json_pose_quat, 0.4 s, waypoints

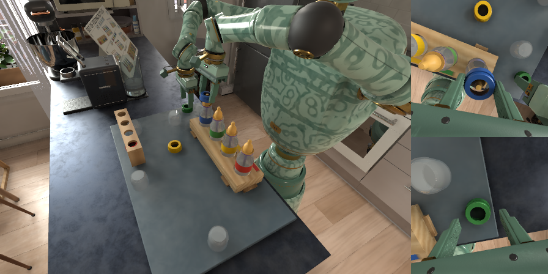R 404 -284 61, -1 0 -100, 0 -100 0, 65. L 392 -130 172, 14 2 -99, 15 -99 0, 47. Base. Camera 696 418 572, -35 -63 -69, -89 46 3
{"right": {"position": [0.404, -0.284, 0.061], "rotation": [0.000, 1.000, 0.002, -0.004], "gripper": 0.065}, "left": {"position": [0.392, -0.130, 0.172], "rotation": [0.003, -0.995, -0.073, -0.069], "gripper": 0.047}, "base": [0.000, 0.000, 0.000]}

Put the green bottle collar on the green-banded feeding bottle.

{"right": {"position": [0.405, -0.282, 0.029], "rotation": [-0.004, 1.000, 0.002, 0.000]}, "left": {"position": [0.390, -0.127, 0.151], "rotation": [0.007, -0.995, -0.073, -0.065], "gripper": 0.036}}
